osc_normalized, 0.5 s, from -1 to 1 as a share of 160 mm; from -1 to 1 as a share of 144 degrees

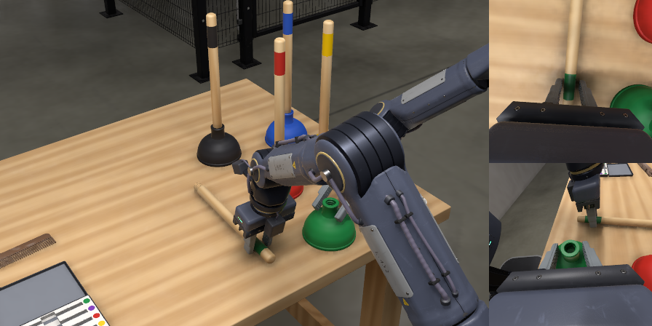R 505 -50 67, 0 84 -54, 100 -1 0, 46. L 581 78 17, 25 -6 -97, -24 -97 0, 33. Camera -97 790 869, 59 -59 -56, -72 -69 -3

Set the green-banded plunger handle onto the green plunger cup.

[0.000, 0.001, -0.005, 0.000, -0.001, 0.001, 0.32, 0.001, 0.000, -0.002, 0.000, 0.000, 0.000, 0.45]
